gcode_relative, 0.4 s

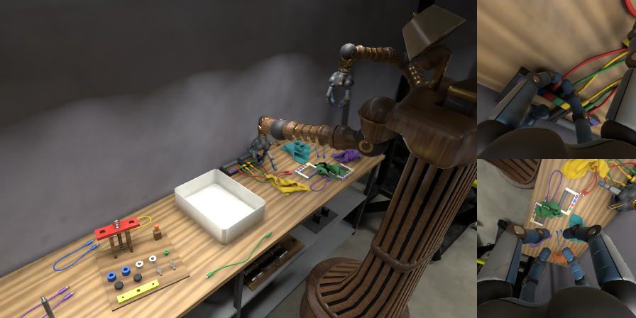R 535 -126 487, 0 0 -100, 98 -20 0, 44, tips 0 -32 178, 31 0 179, 0 31 178, -32 0 179. L 832 149 20, -4 12 -99, -99 -14 2, 162, tips 0 147 155, 12 12 178, 0 -34 132, -12 16 178. Base. Camera -479 1331 1170, 66 -52 -54, -59 -81 5

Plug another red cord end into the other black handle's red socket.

T1 G91 G1 X0.7 Y0.4 Z-0.3 A0.0 B0.0 C0.0 S43.6
T2 G91 G1 X-22.0 Y-4.3 Z-0.9
M100 (base) 0.7 0.1 0.0
